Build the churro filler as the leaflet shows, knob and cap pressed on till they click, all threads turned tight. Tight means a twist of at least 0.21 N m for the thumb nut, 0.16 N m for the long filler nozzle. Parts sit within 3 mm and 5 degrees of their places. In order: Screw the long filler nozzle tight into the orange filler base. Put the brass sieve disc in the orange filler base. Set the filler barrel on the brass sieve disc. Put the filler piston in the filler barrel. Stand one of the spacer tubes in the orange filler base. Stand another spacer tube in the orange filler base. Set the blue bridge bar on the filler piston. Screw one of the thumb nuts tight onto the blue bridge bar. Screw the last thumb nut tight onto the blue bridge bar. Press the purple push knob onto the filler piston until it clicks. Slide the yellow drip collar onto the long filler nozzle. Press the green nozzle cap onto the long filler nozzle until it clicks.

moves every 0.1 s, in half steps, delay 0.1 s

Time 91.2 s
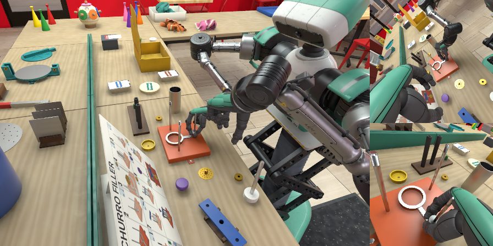C539 R513660435477594475427501568009t517535623i523552624m507566626r490540560l479540555e525599511 L529595359501600500534500406045t515483624i523423625m506423625r490460566l479461559e606591323

Rt498508497i500498499r500501497l500500498
Rm498487495l500501498
R508502509t498507498i500498499m498489496
Rt499503499i499500500m500496499r500500501l500500501
Rt499500500i500502500m501501500
Rt499499500m501502500r500499501
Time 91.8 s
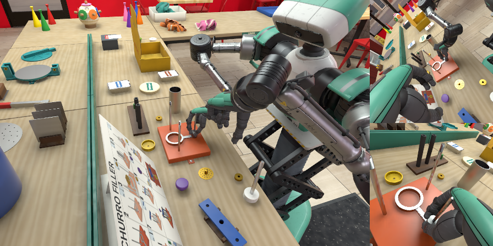C539 R513660435477594477429500571011t518533624i523553624m507567626r491541558l479540553e525599509 L529595360501600500534500406045t515483624i523423625m506423625r490460566l479461559e606591323

Rt499499500i500503500m500502500
R509504511502492499500t499498500m500502500
R511504515502480499500t499495500i500507501m500504500r500500501l500500501
R509504516501458497500t498490500i501516501m499505499r500500502l500500502
R505506513501438497500t497490500i500517501m499502499r499501505e519478577
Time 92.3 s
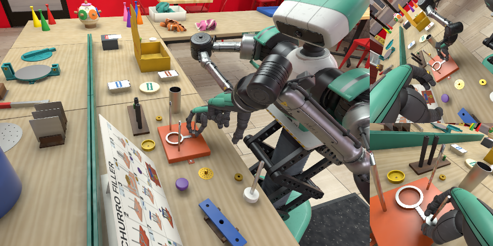C539 R514660436479594475423500564022t517529624i524559624m508572627r491540559l478540554e525599511 L530595360501600500534500406045t515483624i523423625m506423625r490460566l479461559e607591323

R502506511501424497500t498495500i499515500m499499499l500500502e529474594
R499502505500418500500t499499500i499504500r500500504e538476598
R498500504500424500500t500501500i500498500r500500502l500500502
R498500504498436501500i500495501m500499500r500500502
R499500503498460501500l500500502
